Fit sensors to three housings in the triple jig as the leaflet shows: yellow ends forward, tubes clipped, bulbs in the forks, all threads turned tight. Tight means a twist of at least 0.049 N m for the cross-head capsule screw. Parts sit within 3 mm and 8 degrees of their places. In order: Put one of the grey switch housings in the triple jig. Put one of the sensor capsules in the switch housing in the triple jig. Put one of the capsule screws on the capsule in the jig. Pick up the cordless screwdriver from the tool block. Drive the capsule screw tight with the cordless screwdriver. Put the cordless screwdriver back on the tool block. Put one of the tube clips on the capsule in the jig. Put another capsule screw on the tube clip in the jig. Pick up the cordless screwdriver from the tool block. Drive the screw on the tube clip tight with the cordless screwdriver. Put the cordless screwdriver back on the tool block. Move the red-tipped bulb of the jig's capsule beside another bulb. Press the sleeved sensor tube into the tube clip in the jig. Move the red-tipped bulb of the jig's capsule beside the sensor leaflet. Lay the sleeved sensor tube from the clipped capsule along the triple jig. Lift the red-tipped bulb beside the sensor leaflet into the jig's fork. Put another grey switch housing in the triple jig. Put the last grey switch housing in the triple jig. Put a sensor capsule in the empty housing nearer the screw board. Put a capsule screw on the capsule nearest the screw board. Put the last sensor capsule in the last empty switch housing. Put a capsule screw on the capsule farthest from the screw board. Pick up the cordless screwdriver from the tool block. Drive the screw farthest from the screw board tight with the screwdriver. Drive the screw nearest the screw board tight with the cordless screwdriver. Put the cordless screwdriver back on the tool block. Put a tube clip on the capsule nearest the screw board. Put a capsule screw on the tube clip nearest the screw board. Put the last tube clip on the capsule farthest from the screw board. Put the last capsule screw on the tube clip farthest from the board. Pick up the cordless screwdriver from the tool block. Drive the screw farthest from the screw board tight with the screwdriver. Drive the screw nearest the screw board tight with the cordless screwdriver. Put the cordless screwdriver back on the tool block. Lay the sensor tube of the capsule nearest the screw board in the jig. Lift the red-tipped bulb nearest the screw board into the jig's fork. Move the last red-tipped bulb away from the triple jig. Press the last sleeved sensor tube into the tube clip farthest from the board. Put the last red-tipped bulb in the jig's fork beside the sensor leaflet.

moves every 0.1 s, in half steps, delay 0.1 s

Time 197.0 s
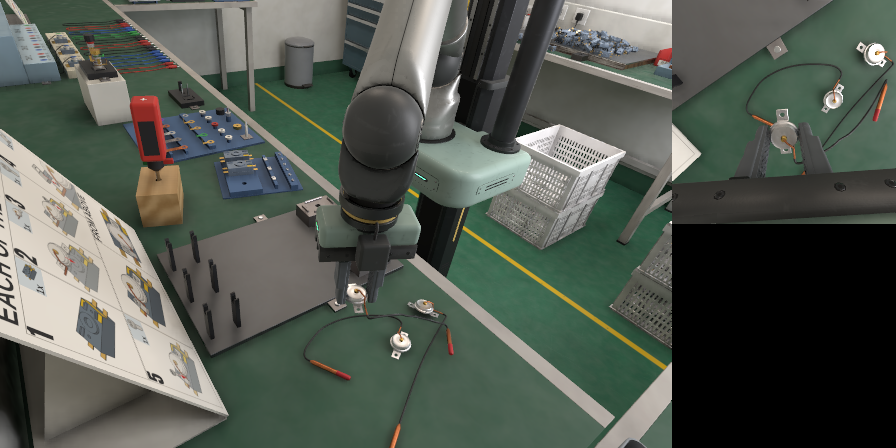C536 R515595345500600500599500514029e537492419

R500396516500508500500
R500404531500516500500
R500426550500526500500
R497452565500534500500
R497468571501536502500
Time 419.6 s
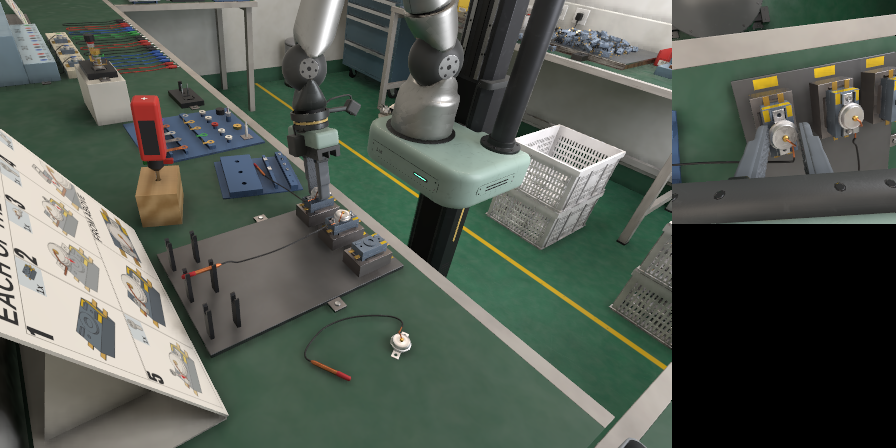C536 R502609422517596479550473418029e520473467

R500504500500500500504
hold
hold
hold
hold
R500500500
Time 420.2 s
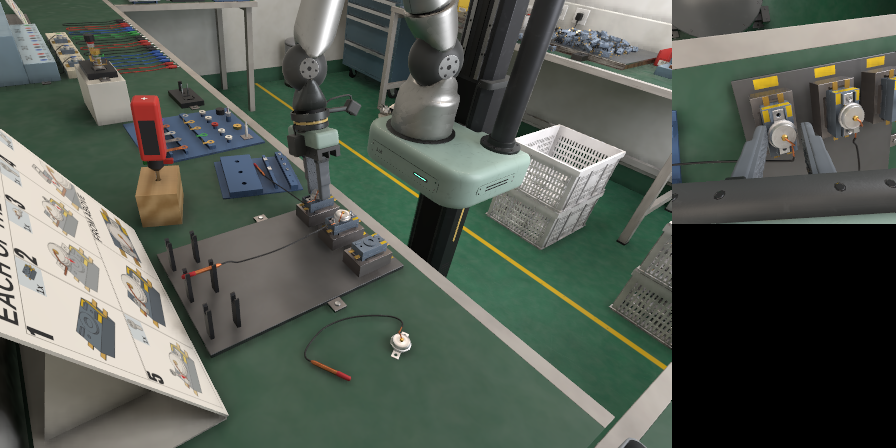C536 R502609422517596479550473418033e520473467

R498496501499500498507
R497492503
R497488503
R500476500
R498466504501500502500
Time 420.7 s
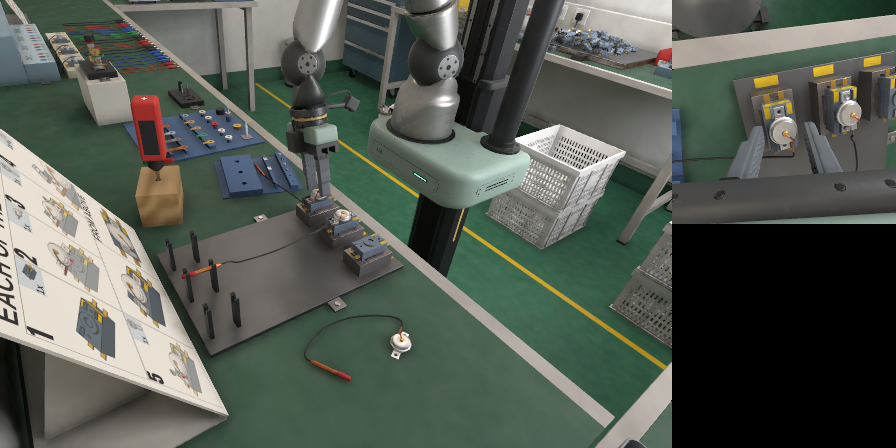C536 R501607422517596478550473418040e521472468

R487472532505504503500
R475488563511510507500
R466506584513512510500
R463520593515514511500
R461526600516514510500
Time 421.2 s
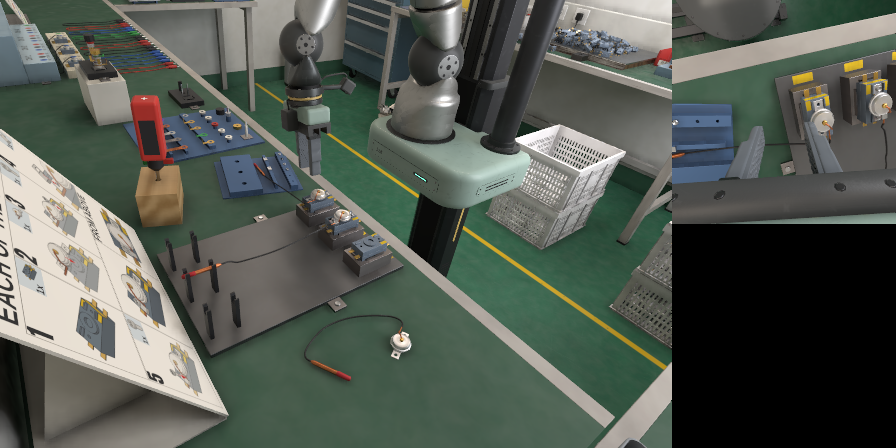C536 R495604437510598485545482413040e529469472

R461528600516514510476
R462532597518514509500
R465534589516514507500
R477538556511510507500
R489538525
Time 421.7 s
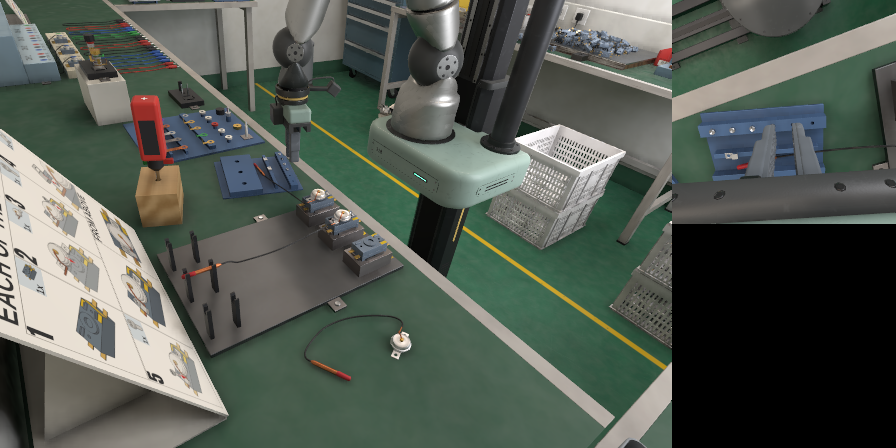C536 R485612462501600498534498406016e523471473

R498524507
R500508503
hold
hold
R499512498
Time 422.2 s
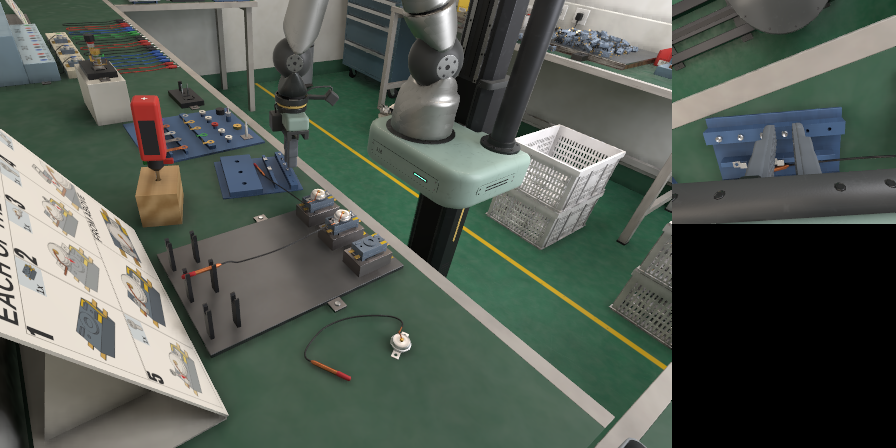C536 R485616464500600499533499406016e517474472

R499522498
R499518498
R500508500
hold
hold
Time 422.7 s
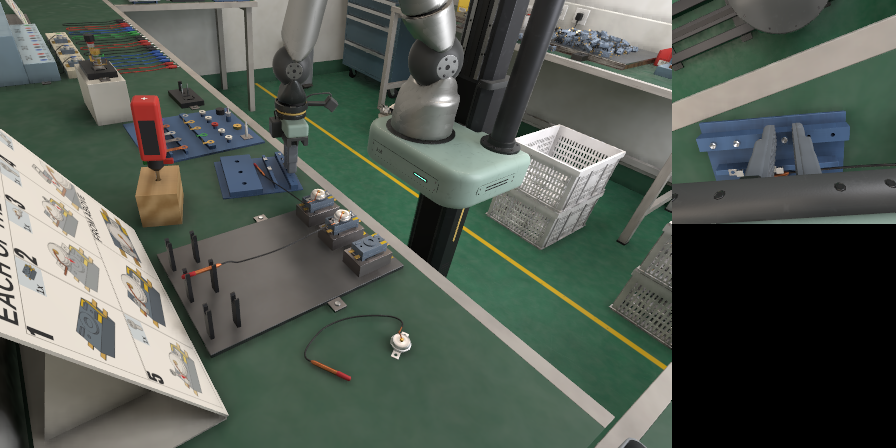C536 R484620464500600500533500406016e514476471

R500500500500500500494
hold
R500500500500500500497
hold
R500500500500500500497
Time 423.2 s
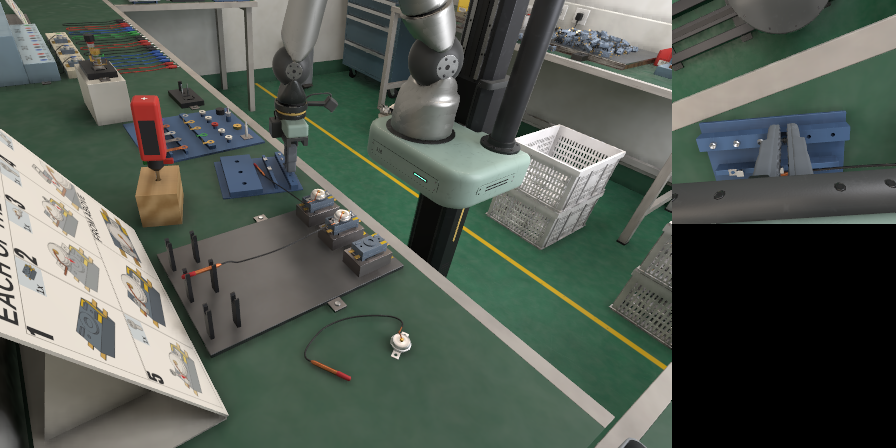C536 R484620464500600500533500406006e513476471

hold
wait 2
R500484500
R500468497
R508456485500496500500
R518450469500494500500
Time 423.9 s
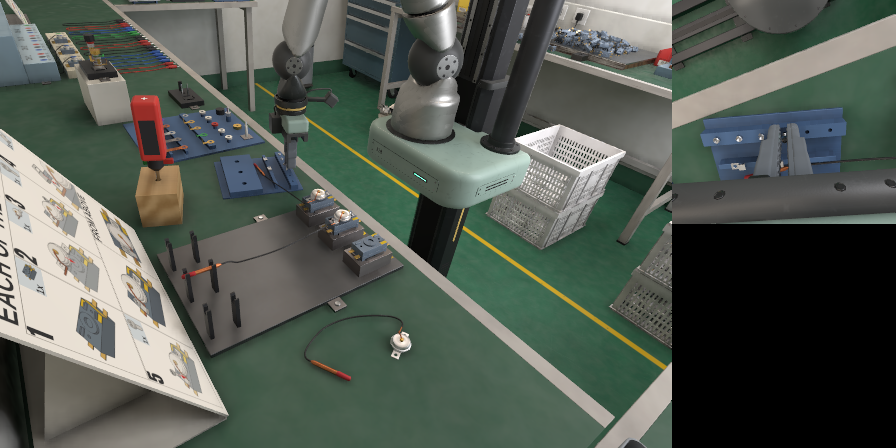C536 R484616464500600499533500406006e517474472

R532456447500490500500
R542466428502486499500
R547470419502482499500
R548470418500482500500
R547472419499484498500
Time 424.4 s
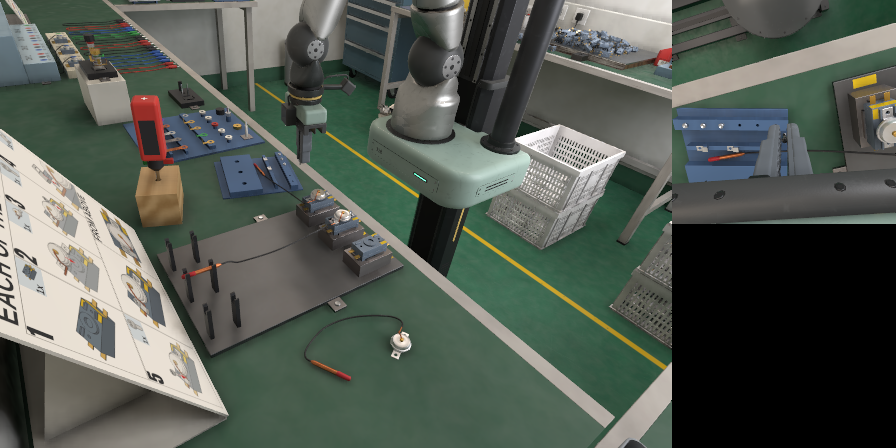C536 R494605448500600500544500410006e533468469

R547474419499484498500
R543490427500486500500
R535510439500488500500
R520528462499492498500
R510534487
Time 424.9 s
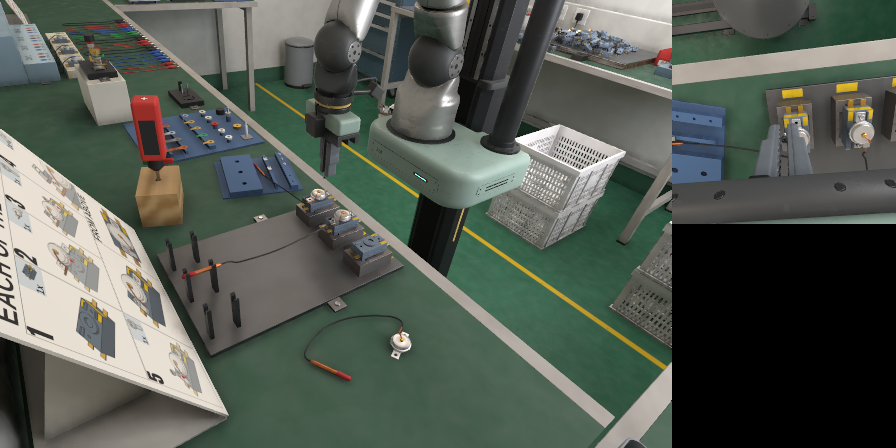C536 R506601428500600501556501417006e539467464

R502522499
hold
hold
hold
R501508502
